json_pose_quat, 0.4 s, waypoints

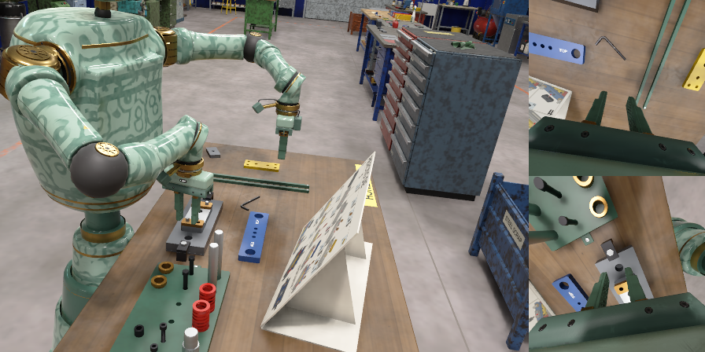R 322 -89 95, 0 0 -100, -100 -3 0, 29. L 442 268 165, 0 -1 -100, -23 97 -1, 35. Base. Camera 786 -956 663, -28 87 -42, 94 34 9
{"right": {"position": [0.322, -0.089, 0.095], "rotation": [0.001, 0.717, -0.697, 0.000], "gripper": 0.029}, "left": {"position": [0.442, 0.268, 0.165], "rotation": [0.002, -0.118, 0.993, -0.003], "gripper": 0.035}, "base": [0.000, 0.000, 0.000]}

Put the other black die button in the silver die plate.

{"right": {"position": [0.351, -0.217, 0.089], "rotation": [0.003, 0.748, -0.664, -0.001]}}
